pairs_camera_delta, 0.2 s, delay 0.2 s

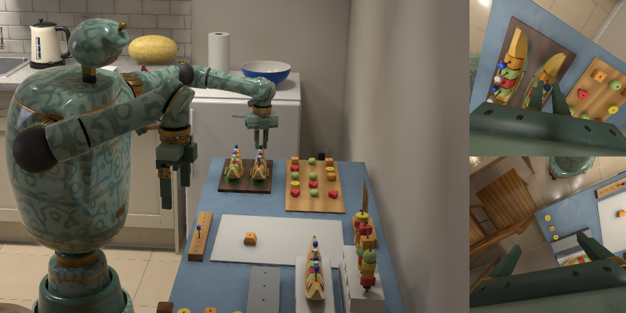R -127 77 1416, -1 93 36, 25 -35 90, 110. L 94 -41 2339, -1 92 40, 98 -6 17, 18. Base. Camera 1721, 1 -93 -37

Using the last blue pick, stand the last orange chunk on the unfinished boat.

R: position x=+0 y=+0 z=+0 | L: position x=-12 y=-23 z=-47 grip=+8 | base forward=+0 left=+0 turn_left=+0.0
